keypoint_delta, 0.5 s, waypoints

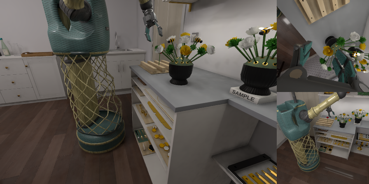R 111 -8 934, 24 89 -39, 85 -39 -37, 75. Base. Camera 1146, 0 40 92, 100 1 0

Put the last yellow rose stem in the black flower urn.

done
